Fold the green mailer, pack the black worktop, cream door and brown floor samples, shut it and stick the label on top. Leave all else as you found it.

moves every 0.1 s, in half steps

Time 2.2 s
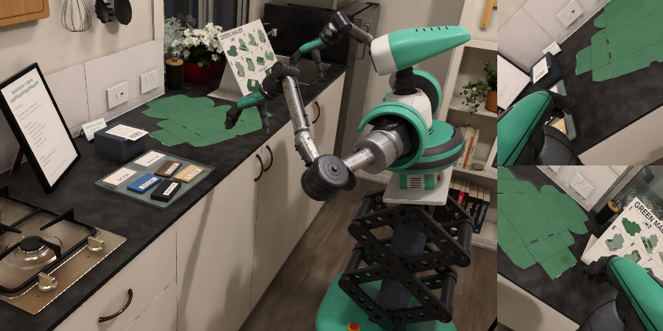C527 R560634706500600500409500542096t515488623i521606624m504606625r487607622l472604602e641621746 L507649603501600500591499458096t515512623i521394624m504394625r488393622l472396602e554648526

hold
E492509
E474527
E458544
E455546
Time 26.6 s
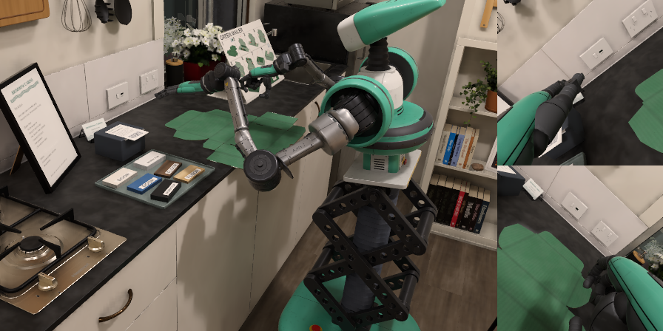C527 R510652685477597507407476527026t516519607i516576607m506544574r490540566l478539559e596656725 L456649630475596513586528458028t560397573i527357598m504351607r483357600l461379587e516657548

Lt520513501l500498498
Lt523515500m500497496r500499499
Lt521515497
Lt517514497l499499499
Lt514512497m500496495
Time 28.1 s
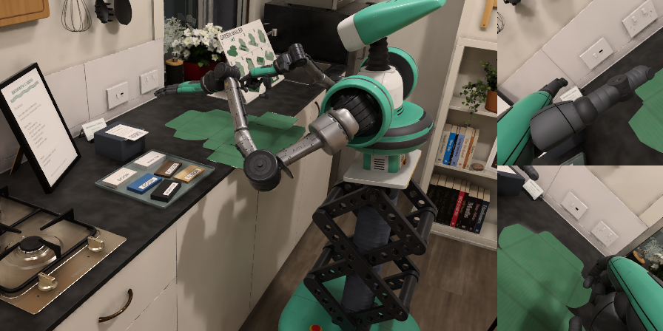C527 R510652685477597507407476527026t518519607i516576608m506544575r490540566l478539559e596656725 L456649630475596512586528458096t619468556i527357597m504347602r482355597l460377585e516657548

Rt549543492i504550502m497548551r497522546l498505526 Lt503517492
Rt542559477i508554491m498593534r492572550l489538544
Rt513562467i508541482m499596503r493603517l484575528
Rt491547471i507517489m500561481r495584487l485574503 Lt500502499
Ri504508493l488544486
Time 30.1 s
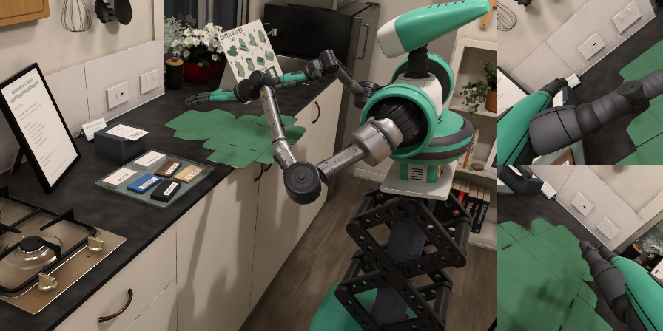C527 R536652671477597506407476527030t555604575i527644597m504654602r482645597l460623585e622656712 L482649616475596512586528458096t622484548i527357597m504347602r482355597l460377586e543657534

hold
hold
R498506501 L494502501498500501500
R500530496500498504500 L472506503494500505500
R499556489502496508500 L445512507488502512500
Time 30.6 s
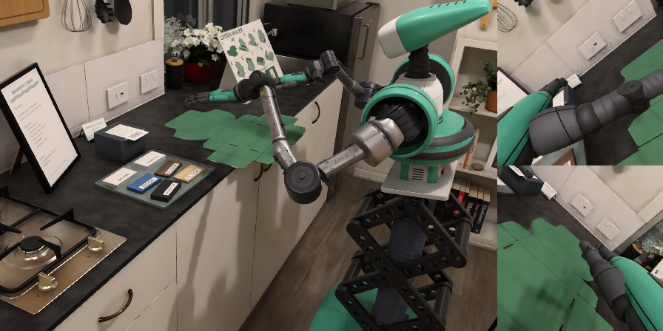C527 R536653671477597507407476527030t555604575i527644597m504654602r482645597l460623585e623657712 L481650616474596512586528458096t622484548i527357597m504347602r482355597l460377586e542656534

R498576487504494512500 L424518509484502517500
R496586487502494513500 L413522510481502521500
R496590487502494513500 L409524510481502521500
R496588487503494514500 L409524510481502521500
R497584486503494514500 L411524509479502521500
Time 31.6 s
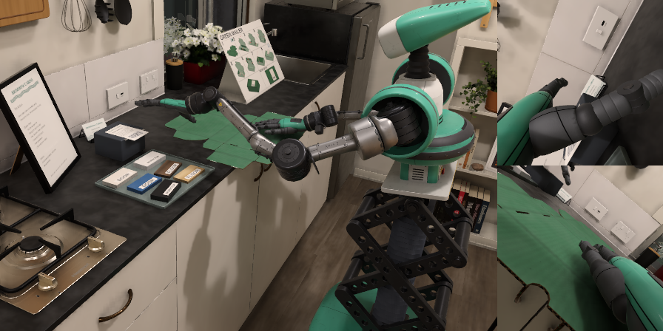C527 R533692665457590508412456517030t555604575i527644597m504654602r482645597l460623585e644670708 L434662620444581482573538442096t622484548i527357597m504347602r482355597l460377586e535650554

R495524503505500515500 L465544506
R491514504511500521500 L488544504498500505500
R489510505514502529500 L501544502
R489508505514502533500 L504540503
R489508505513500531500 L501526502
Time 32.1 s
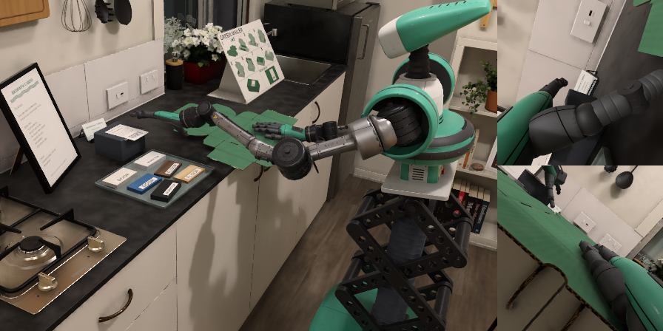C527 R531696667440578516423438512030t555604575i527644597m504654602r482645597l460623585e650675704 L429673621440577480571539441096t622484548i527357597m504347602r482355597l460377586e537652558

R490504503512500525500
R495502503507500514500 L500500500
hold
Rt500500499
R500500500
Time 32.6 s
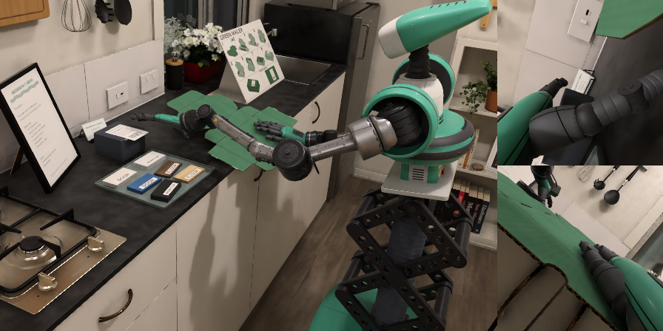C527 R529697667431570520430429508030t555604575i527644597m504654602r482645597l460623585e652677701 L429674621440577480571539441096t622484548i527357597m504347602r482355597l460377586e537653558

L502500504
Rt499500500 L508508516509500496500
Rt500500501 L514516533518500491500
Rt501500500 L520524544523500488500
Rt500501500 L522528549525500488500e506508517
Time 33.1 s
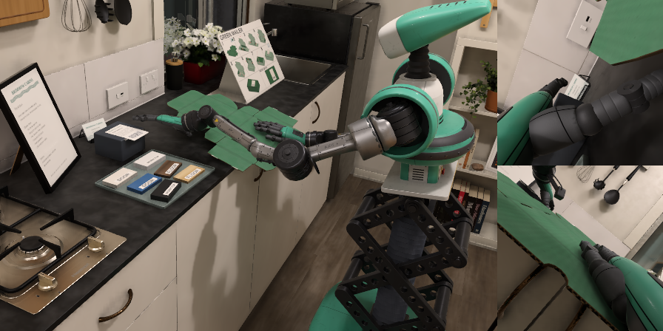C527 R529697667431570520430429508030t555604574i527644597m504654602r482645597l460623585e652677701 L432677627444582488573542445096t622484548i527357597m504347602r482355597l460377586e538654561

Rt501500500e496496504 L521530547529500486500
L520528548531502487500
Rt502499500 L519530547533500486500
L518530545530500485500
R502498499496500493500t501499500 L515526539530502485500
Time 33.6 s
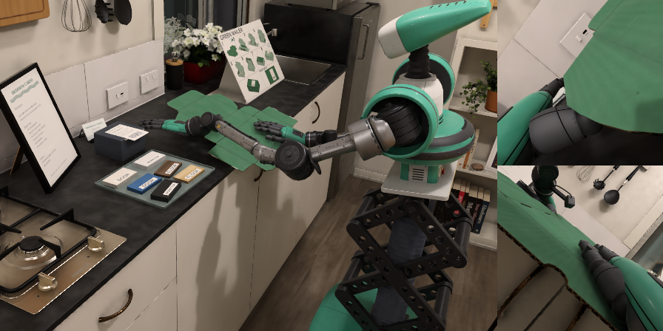C527 R529697667431570520430429508030t557604574i527644597m504654602r482645597l460623585e651677702 L437686641455589511579545457096t622484548i527357597m504347602r482355597l460377586e540657566

R505498497493500486500t499500501 L512522534530506485500
R507496496491500482500 L505516524527506487500
R509494496492500479500 L502510517522506491500
R509494496492500479500t499501500 L500502509513504496500
R507494496491500482500t500500499 Lt500498500
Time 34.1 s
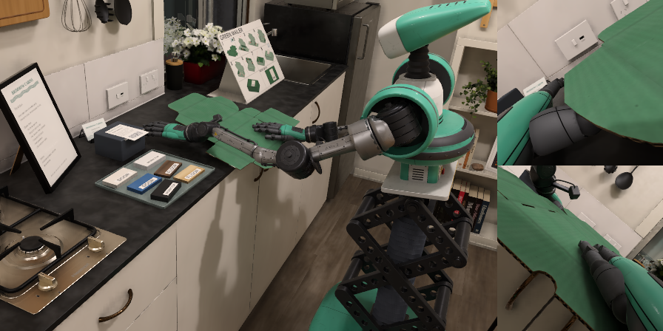C527 R531696666443581515420441513030t556603575i527644597m504654602r482645597l460623585e649674704 L439690648465588532581545463096t622484548i527357597m504347602r482355597l460377586e541658568

R507496496492500484500t499501499 Lt500495499
R505496497493500486500t496502500 Lt500494499
R504496498494500483500t494502500 Lt500494500
R503496501494500479500t498501500i500500499 Lt500494499
R503496501495498476500t502499500m500498502r500499501 Lt500497498
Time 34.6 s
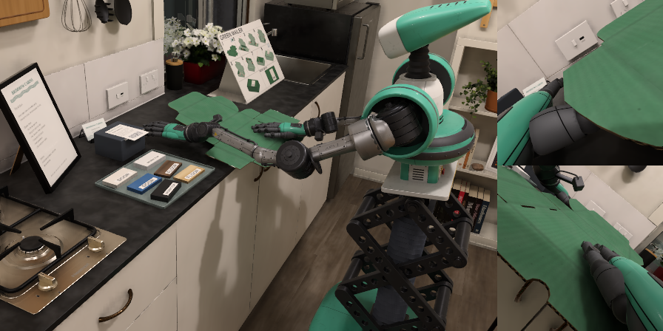C527 R533695665454588510414452516030t552605574i527644596m504655600r482646596l460623585e645672706 L439690648465588532581546463096t622479548i527357597m504347602r482355597l460377586e541658568

R501496502495498476500i500499501m500497503e470482512 Lt500500496
R501498502495500476500 Lt501501496
R499500503495500476500m501496504r500497503 L500494500500502500500t501500496
R499500503494500474500i500498502 L504472500503502505500t501498497
R501502502494500474500i500498503r500497504 L508448498504504512500t500499497
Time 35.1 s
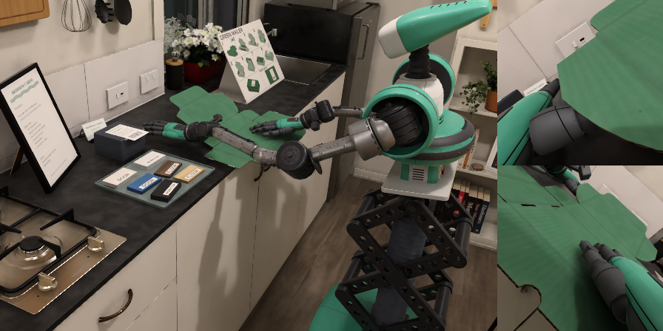C527 R534693666471596506406470517031t555604574i527645595m504656598r482646595l460623585e639669708 L440688647464587533580547463096t622476547i527357597m504347602r482355597l460377586e541658567

R501506502496500479500m500494507 L515436495504506513500t501500496
Ri500497504m500493508r500496504 L522434491504506516500t501502496
L528434488504506516500t501500496
Rm501493508r500496504 L533438486504504516500t500503496
Ri500497503m501493509 L539444483504504516500t500505497
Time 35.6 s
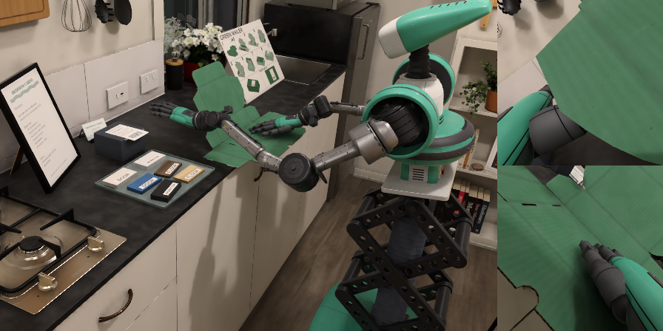C527 R534692666476597505405475518031t555604574i527644596m504655599r482645596l460623585e637668708 L445671645452580537570560461096t622477545i527357597m504347602r482355597l460377586e543663557

Rm501494507 L544450480504504516500
Rm501494507r501496505 L549456478504504518500t501498497
Rm501493508 L555462475503502519500t500494499e526524449
R500516500497502495500i500497503m501492509 L557470472503502519500
R500518500499502498500 L559476471503502519500t499495501
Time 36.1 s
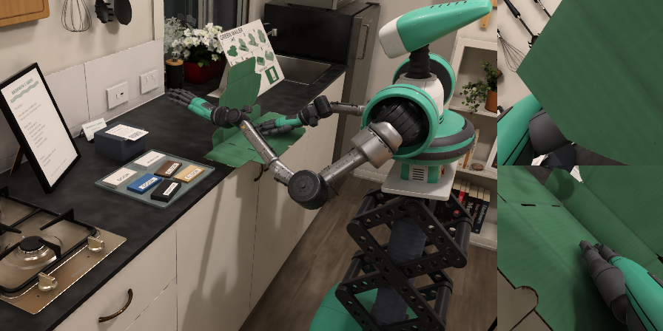C527 R534692666476597505405475518030t555604574i527644596m505655600r483645597l460623585e637668708 L457660639441570540559571462096t622476544i527357597m504347602r482355597l460377586e549670545

R500520500500500500500m500492509 L564488471503500519500t500496501
R498518501500500500500i500497503 L563496469501498520500t500495500
R501518502498500501500 L561506470501498520500t500497499
R500518500499500503500i500497503m500492508r500497503 L557512472503498519500t500505499
R500518500499500503500i500497504 L548518476504498516500t501513498
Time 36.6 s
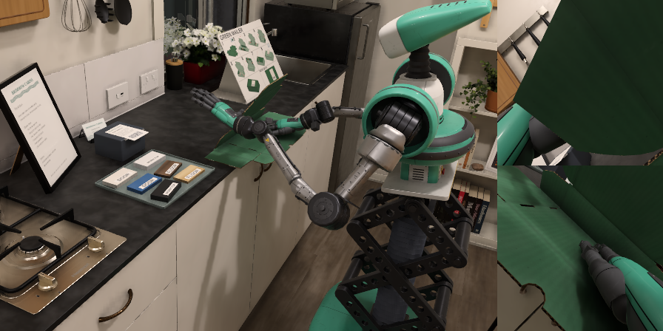C527 R534693666468594506407467517029t555604574i527642598m505653602r483644598l460623585e640669708 L474658630428556541545582464096t622470545i527357597m504347602r482355597l460377586e564680536

R500516500501500502500 L539520480500496513500t501517497
Ri500498503r500498502 L530524483500496509500t501515496
Ri500499501 L527524487499496507500t500512496
R502512499 L516516492t500505497
Lt500501499
